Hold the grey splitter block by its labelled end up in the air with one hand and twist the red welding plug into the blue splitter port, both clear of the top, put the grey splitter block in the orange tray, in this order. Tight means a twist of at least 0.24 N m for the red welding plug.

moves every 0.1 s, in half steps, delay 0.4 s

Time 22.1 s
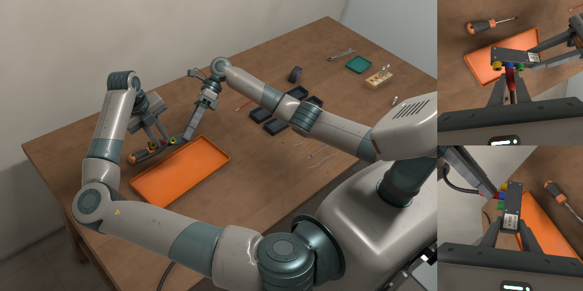C547 R493739483460558429486573567045e593710486 L478730468538592510575463555021e451691379

L503496497502502500519
hold
hold
hold
L502494499
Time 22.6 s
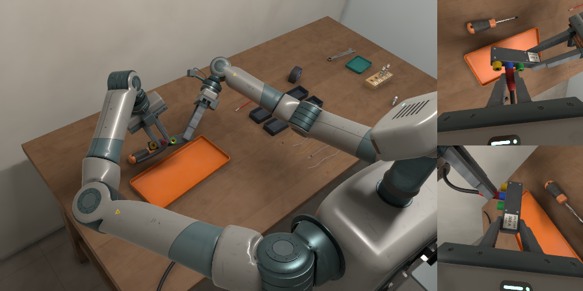C547 R493739483460558429486573567045e592710486 L478730468538592510575463555021e451691380

L495476497
L485454492
L475434486
R503496497 L468428478
R500504490507502506500 L467436467e481450483
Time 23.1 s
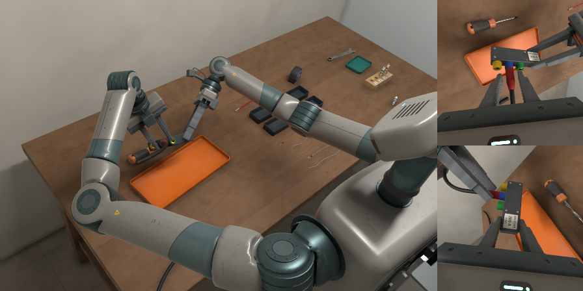C547 R493739483461558429487573567045e592709486 L477729468538592510575463554040e451691379

R499516479518504510500 L469452458e477452468
R495528468531506516500 L473468457e478462464
R495536460539506519500 L479476460
R493542453548506524500
R491546451554508525500e554566482 L497492487
